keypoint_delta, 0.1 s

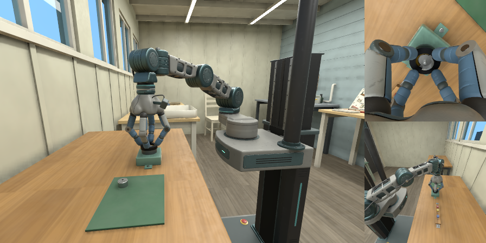R -117 180 550, 0 100 0, -100 0 3, 41, tips 0 -31 155, 29 0 155, 0 29 155, -30 0 155. Base. Camera 250, 0 20 98, 100 1 0

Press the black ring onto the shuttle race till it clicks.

R500484501509500500492500500t500500503i507500503m500501503r499500503 B500500500
